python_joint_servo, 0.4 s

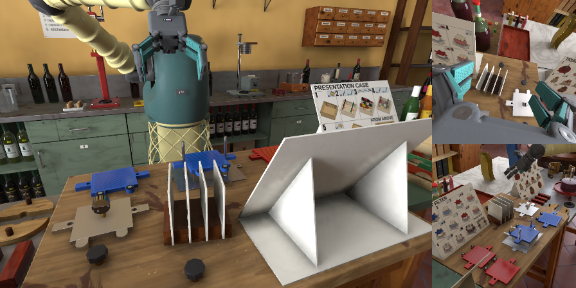R joints 124 28 63 89 84 60 64, 946 -84 343, 66 0 -75, 0 -100 -1, 112. Torso joints 616. Base. Camera 1468 -117 388, -91 22 -36, 23 97 0
arm.servo_j([2.171, 0.491, 1.101, 1.546, 1.466, 1.042, 1.114])
arm.gripper.move(0.112)
torso.move(0.616)
base.move(0.000, 0.000, 0.000)

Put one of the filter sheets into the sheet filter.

arm.servo_j([2.163, 0.491, 1.107, 1.516, 1.445, 1.098, 1.149])
